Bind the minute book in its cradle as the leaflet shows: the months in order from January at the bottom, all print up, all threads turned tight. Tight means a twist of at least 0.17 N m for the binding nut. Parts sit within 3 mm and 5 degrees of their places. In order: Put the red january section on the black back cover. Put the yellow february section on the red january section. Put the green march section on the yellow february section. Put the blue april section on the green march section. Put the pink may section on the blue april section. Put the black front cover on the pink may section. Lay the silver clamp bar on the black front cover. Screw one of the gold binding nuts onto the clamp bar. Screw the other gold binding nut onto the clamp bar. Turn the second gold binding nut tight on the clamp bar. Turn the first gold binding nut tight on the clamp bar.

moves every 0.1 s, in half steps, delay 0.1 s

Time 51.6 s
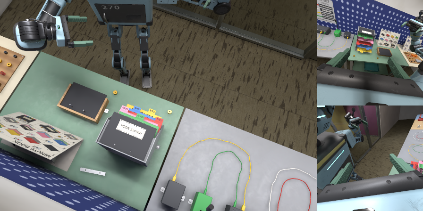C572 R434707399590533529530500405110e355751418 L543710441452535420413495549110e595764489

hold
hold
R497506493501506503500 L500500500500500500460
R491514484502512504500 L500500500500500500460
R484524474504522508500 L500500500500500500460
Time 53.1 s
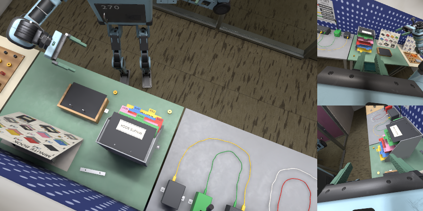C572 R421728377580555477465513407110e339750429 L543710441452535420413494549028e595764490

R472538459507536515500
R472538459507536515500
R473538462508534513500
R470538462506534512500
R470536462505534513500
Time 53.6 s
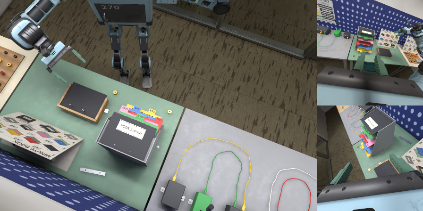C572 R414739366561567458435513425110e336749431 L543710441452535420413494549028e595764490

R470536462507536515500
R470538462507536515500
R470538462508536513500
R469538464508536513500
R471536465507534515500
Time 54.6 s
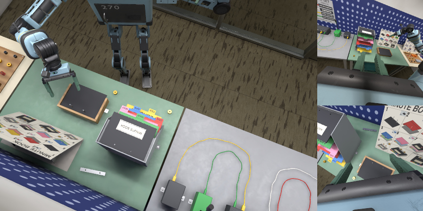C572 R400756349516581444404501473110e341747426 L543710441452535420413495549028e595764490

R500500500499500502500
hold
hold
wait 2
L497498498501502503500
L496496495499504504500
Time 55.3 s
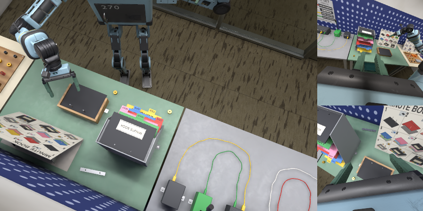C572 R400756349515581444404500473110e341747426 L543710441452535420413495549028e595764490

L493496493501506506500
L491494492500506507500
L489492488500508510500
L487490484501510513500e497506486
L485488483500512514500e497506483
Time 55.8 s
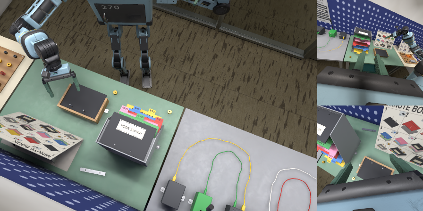C572 R400756349515581444404500473110e341747426 L541709438445532422417489554028e595765489

L484486481500512517500e496508488
L483486479502514518500e495508489
L483484476501514520500e495508487
L483484471501514523500e494510484
L483484469503516527500e494512484
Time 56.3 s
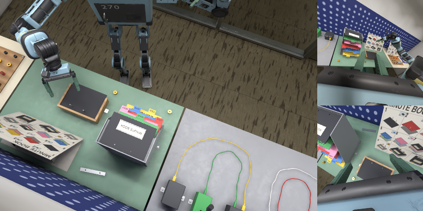C572 R400756349515581444404500473110e341747426 L536705433432523430427476564028e594766485

L482480466503516527500e494510484
L483482461504514529500e493510483
L482482459506514531500e491512482
L484486453507514532500e490514479
L485486448506512533500e490512479
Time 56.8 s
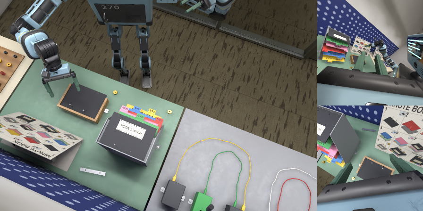C572 R400757349515581444404500473110e341747426 L531701422419506442446455571028e592769481

L485490444508510535500e489516478
L485492441509510533500
L486498436510508534500
L485504431514506536500
L484510428515504535500
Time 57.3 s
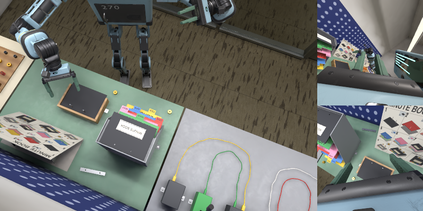C572 R400756349515581444404500473110e341747426 L527699406415484450470436571028e589772474

L482518424516504533500e488510479
L480526423519502533500e489508480
L479534422518498530500e488510479
L475542420519496528500e486510478
L471550422522496525500e486508478
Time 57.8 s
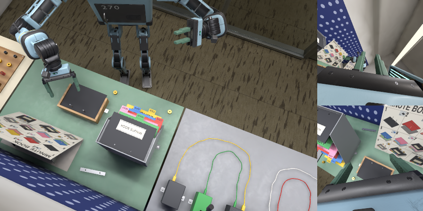C572 R400756349515581444404500473110e341747426 L522705385422466448494420560028e585776468

L470560423523496523500e485508480
L469568425524494522500e485508480
L467574431524490519500e486506481
L464582436524490514500e488506482
L462586442524490512500e489504480
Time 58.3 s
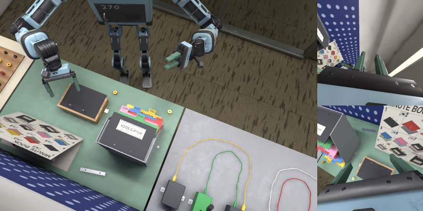C572 R400756349515581444404500473110e341747426 L513722365433462436510410543028e581778461

L463590448522490510500e491502482
L463594455523488509500e490502483
L466596462524488504500e490500483
L467594470520488502500e490500483
L470594477517488500500e491500484
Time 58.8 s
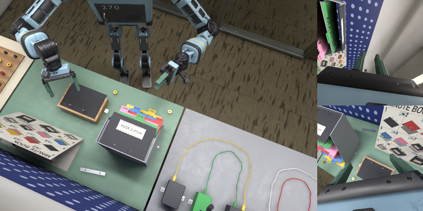C572 R400756349515581444404500473110e341747426 L504747351443471423515404525028e577780456

L471592482518488498500e491498484
L475588487518490495500e491498484
L477586491516490494500e492498487
L481584496513490495500e492498487
L484574499512490494500e492496487
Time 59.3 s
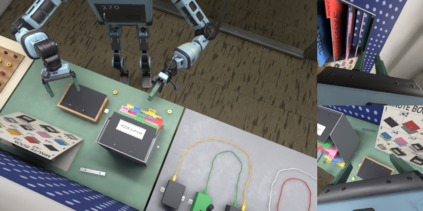C572 R400756349515581444404500473110e341747426 L496772347452485414511401511028e574781452

L486572503512492494500e494498488
L491562503509492494500e494498488
L492558504507492493500e494500491
L494548505507494493500e496500492
L497542505507494493500e496500495
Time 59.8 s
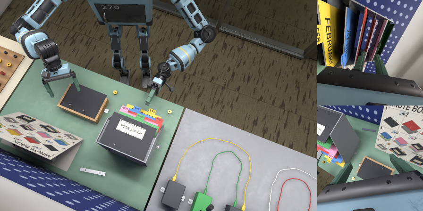C572 R400756349515581444404500473110e341747426 L493790348459495409505400503028e571781449

L498536506505496493500e496498495
L498528506503496495500e496498495
L499524504e498500496
L499516502503498499500
L500508500
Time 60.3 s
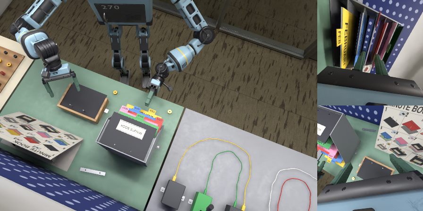C572 R400756349515581444404500473110e341747426 L493799349462501407500400499028e571781448

L500502500501500498500
hold
hold
hold
L499498484498500499500
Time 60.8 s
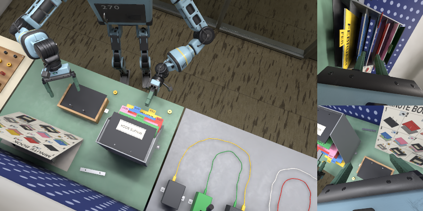C572 R400756349515581444404500473110e341747426 L493800349463502407499400498028e570781447

L497496466
L494496452499500497500
L492496445498500496500
L485496444
L484498450
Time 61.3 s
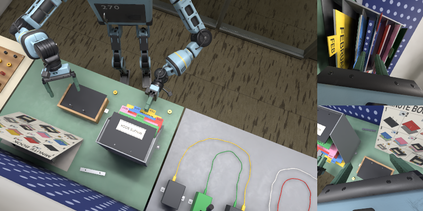C572 R400756349515581444404500473110e341747426 L492799339463502407497400499028e566781442

L484498460
L487500469e478492475
L494500481e487492484
L497500493e495496494
hold
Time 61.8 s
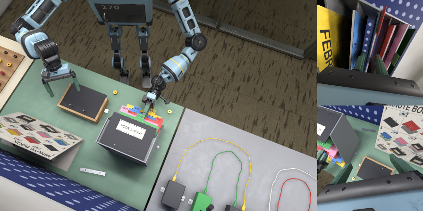C572 R400756349515581444404500473110e341747426 L488799329463501407497400500028e558781436

L502502501501500498472
hold
hold
hold
hold
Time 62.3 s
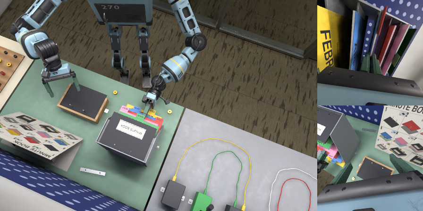C572 R400756349515581444404500473110e341747426 L489799329463502407496400499004e558780436

hold
hold
L500500500500500500500
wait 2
L503496509
L508492520
L513492534
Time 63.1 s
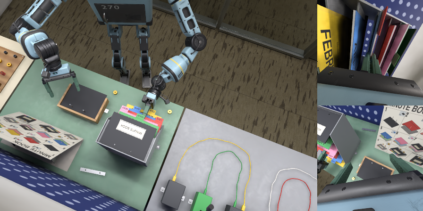C572 R400756349515581444404500473110e341747426 L489799330463502407497400499004e559780436

L518492544
L528494565
L536494586
L540494596
L538492597e560482561
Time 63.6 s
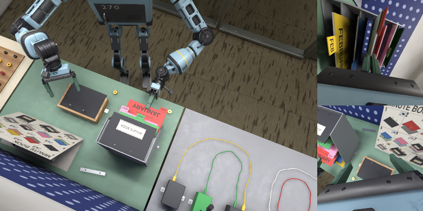C572 R400756349516581444404500473110e341747426 L495797345463503407496400499004e571778446

L524494588e546482549
L502496577
L463496564
L427498552
L406498544
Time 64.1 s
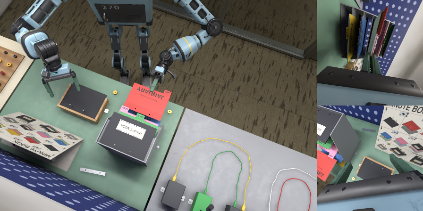C572 R400756349515581444404500473110e341747426 L497796368463502407496400499004e581776458

L403498542500500500500e439548475
L400498543e433548473
L401498541e426550478
L402500539e419550483
L401498538e413546486
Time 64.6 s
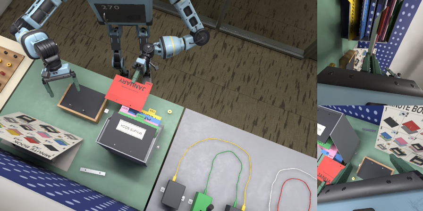C572 R400756349515581444404500473110e341747426 L471796380463502407496400499004e564790452

L401500538e409544488
L402500537e405540493
L398504531e401534495
L395504525e396524496
L396512513e396518496
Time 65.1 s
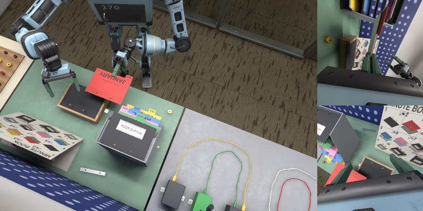C572 R400756349515581444404500473110e341747426 L443796389463502407496400500004e539801449

L397518497e399510495
L403524482e404500492
L412524468e413490488
L431524455502500501500e430484485
L450520446e445480481
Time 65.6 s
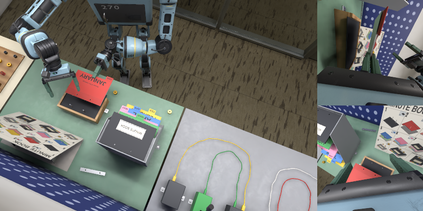C572 R400756349515581444404500473110e341747426 L414802386463501407497400500004e508802446

L469514450
L485510463
L495504479
hold
hold
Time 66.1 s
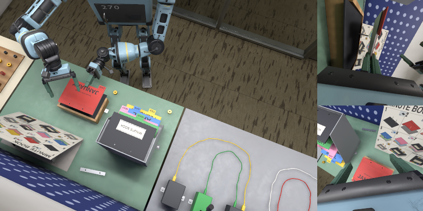C572 R400756349515581444404500473110e341747426 L408805376463502407497400499004e503799443

hold
hold
L500500500
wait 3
L497504501
L496510502
L495512504
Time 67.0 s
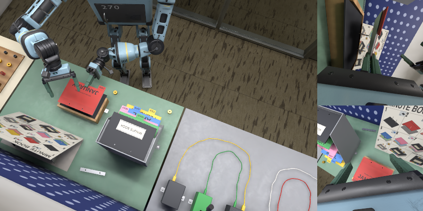C572 R400756349515581444404500473110e341747426 L408806376463502407497400499004e502799444

L498512503500502500500
L500510500
L501510498
L500510500
L500512500
